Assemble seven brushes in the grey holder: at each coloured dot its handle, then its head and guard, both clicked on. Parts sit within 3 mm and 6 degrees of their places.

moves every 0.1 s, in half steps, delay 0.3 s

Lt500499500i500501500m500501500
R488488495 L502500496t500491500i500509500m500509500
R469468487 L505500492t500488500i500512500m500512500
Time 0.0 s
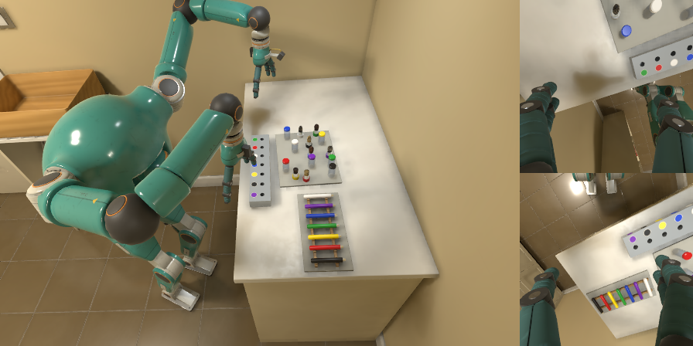C549 R476665389500600500539499592126t500425646i512574647m488574647e436619327 L493665506500600500462500408126t500575645i512426647m488426647e428610541

R442452474 L505500492t500489500i500511500m500511500
R413446461 Lt500492500i500511500m500511500
R396450455 Lt500493500i500511500m500511500
R388456453500500502500e432472439 Lt500494500i500511500m500511500
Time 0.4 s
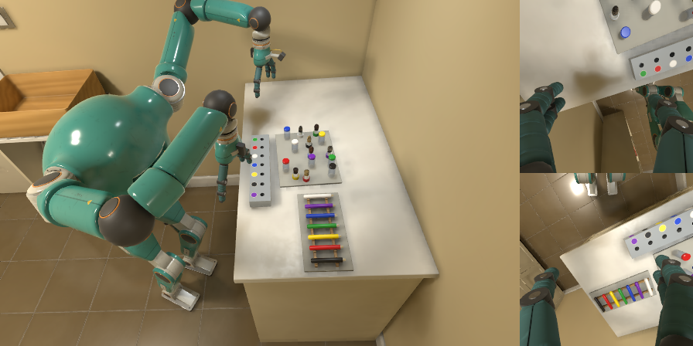C549 R471661387501600501539499592126t500425646i512574647m488574647e434617325 L494665505500600500462500408112t500565646i512436647m488436647e429610541

R404470458e435476447 L500500500t500494500i500511500m500511500
R429488469e452490461 Lt500494500i500511500m500511500
R458498482 Lt500493500i500511500m500511500
Lt500492500i500511500m500511500
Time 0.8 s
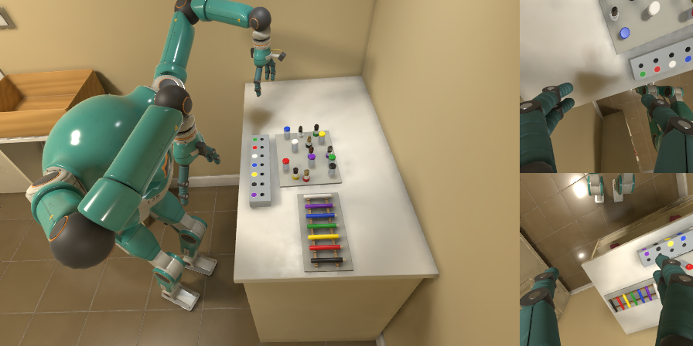C549 R449651378501600500539499592126t500425646i512574647m488574647e422611313 L494665505500600500462500408091t500557646i512449647m488449647e429610541

R498500500 Lt500491500i500512500m500512500
Lt500491500i500512500m500512500
Lt500491500i500512500m500512500
Lt500491500i500513500m500513500
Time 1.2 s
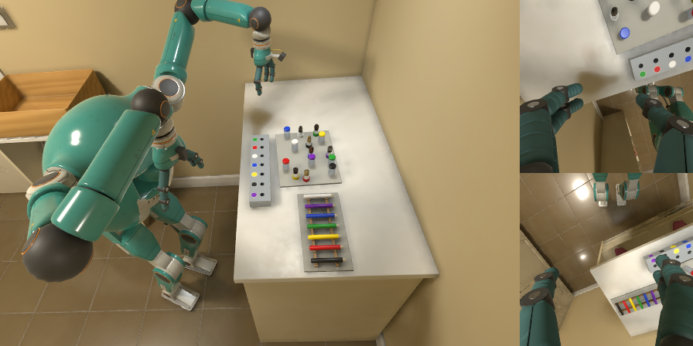C549 R442650374500600500539500592126t500425646i512574647m488574647e415610307 L494665505500600500462500408069t500548646i512462647m488462647e429611541

Lt500489500i500506500m500506500
Lt500488500i500506500m500506500
Lt500487499
Lt500496499i500502499m500502499
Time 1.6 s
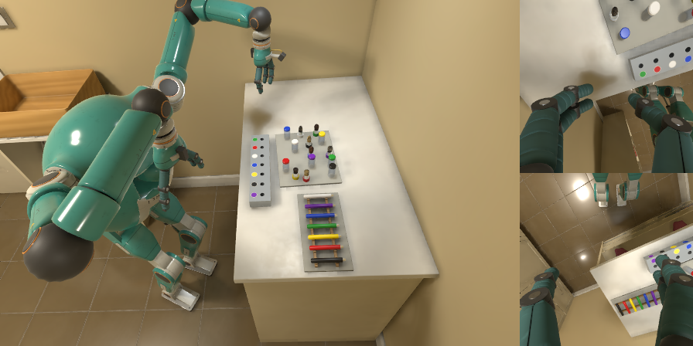C549 R442650374500600500539500592126t500425646i512574647m488574647e415610307 L494665505500600500462500408047t500539646i512474647m488474647e429611541

Lt500488496i500511497m500511497
Lt500496500i500501500m500501500
Lt500497501 B500499501
Lt500496499i500502499m500502499 B501496503
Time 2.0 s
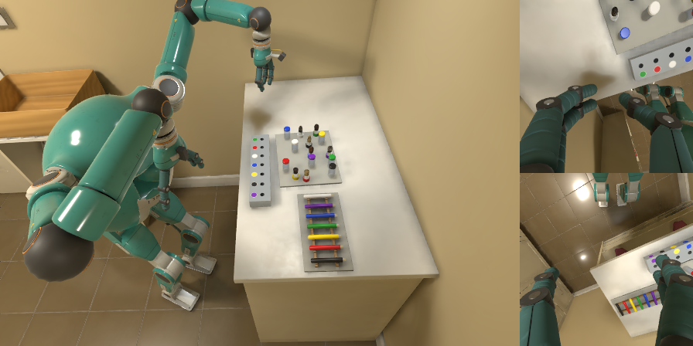C549 R442650374500600500539500592126t500425646i512574647m488574647e415610307 L494665505500600500462500408028t500526645i512480647m488480647e429611541

Lt500499500i500498500m500498500 B502493505
B503490507
Lt500501501 B504488509
B505485511
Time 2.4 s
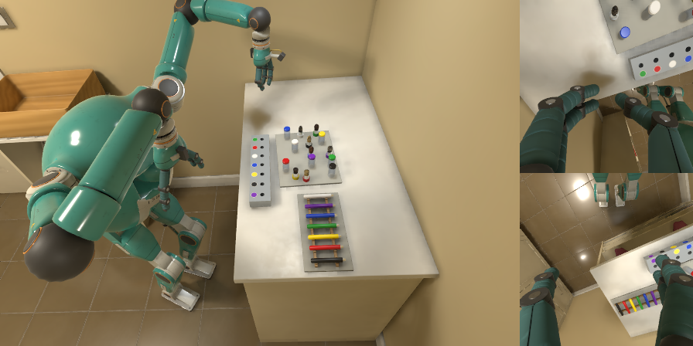C549 R442650374500600500538500592126t500425646i512574647m488574647e415610307 L493665505500600500462500407018t500519644i512484646m488484646e429611541

B506482513
B507479515
B508477517
B509475519
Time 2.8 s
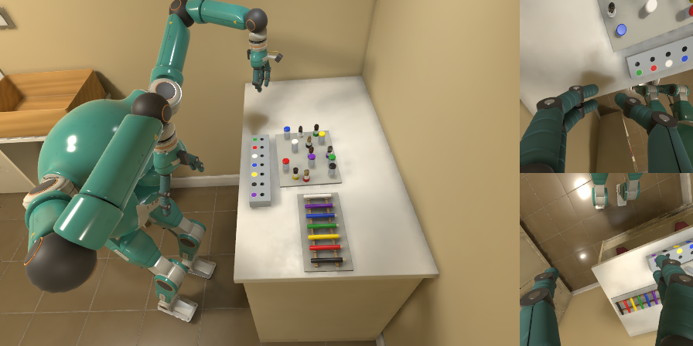C549 R443650371500600500536500593126t500425646i512574647m488574647e418610302 L491665503500600500464500407021t500520645i512481646m488481646e425611537

B509473520
B510471521
B510469523
B511467524
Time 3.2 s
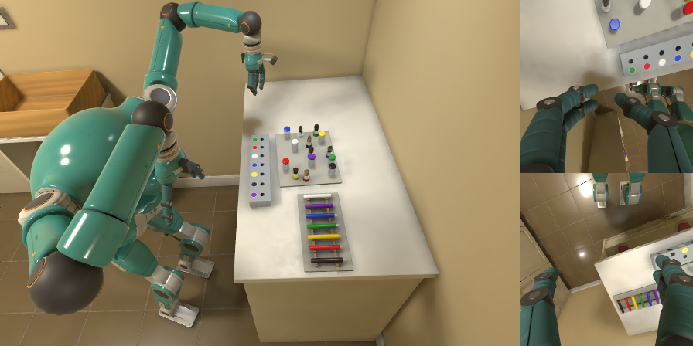C549 R445650363500600500530500595126t500425646i512574647m488574647e423610295 L485665498500600500470500405022t500520645i512481646m488481646e419611529

B512465525
B512464527
B512463528
B513462528
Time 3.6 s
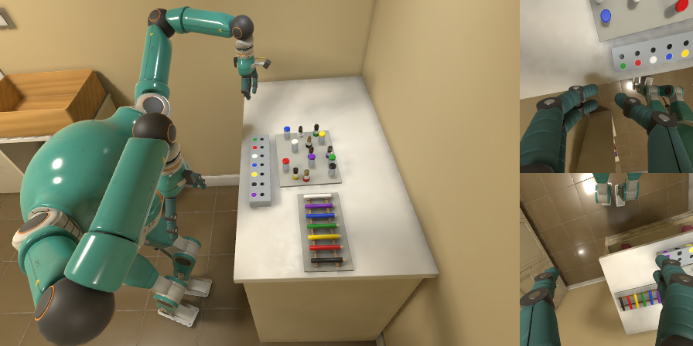C549 R448650354500600500524500597126t500425646i512574647m488574647e431610284 L479665491500600500477500403022t500520645i512481646m488481646e411611518

B513462528
B514461529
B514460529
B514460529
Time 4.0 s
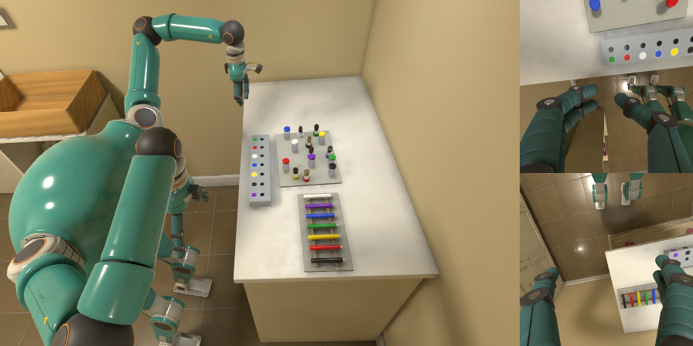C549 R453650343500600500516500599126t500425646i512574647m488574647e441610273 L472665482500600500485500401022t500520645i512481646m488481646e402611504

B513461529
R500500500 B513461529
B513461529
B513462528
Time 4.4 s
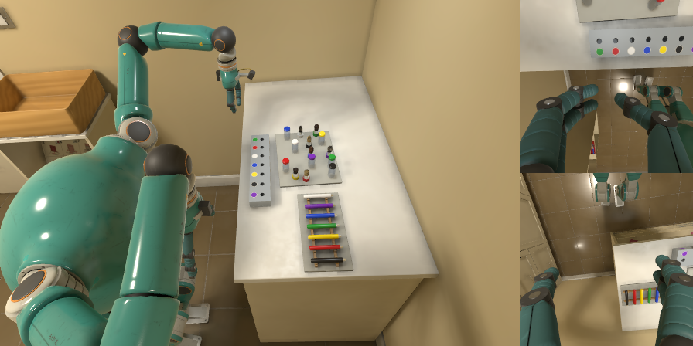C549 R459650332500600500507500600126t500425646i512574647m488574647e454610261 L466665473500600500494500400022t500520645i512481646m488481646e394611488

B513463527
B513464527
B512465526
B511467525
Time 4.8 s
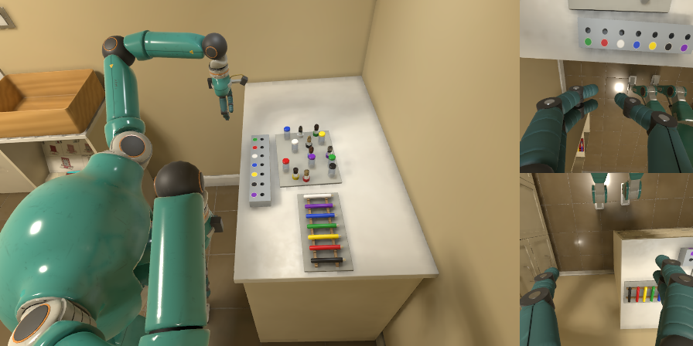C549 R466650322500600500498500600126t500425646i512574647m488574647e467610251 L461665463500600500502500400022t500520645i512481646m488481646e388611472

B510469523
B510470522
B509472520
B509475518
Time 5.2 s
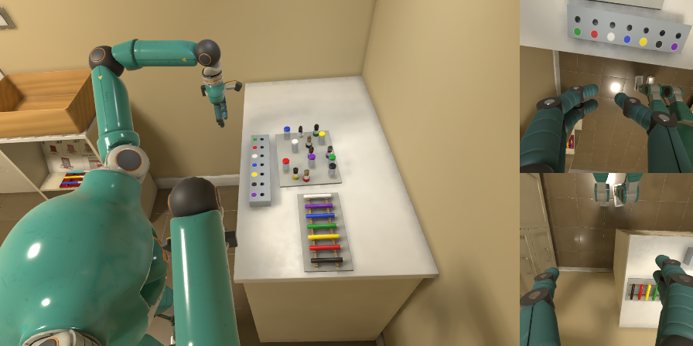C549 R472650314500600500490500600126t500425646i512574647m488574647e479610243 L457665454500600500510500400022t500520645i512481646m488481646e383611457

B508477517
B507479515
B506482513
B505485511
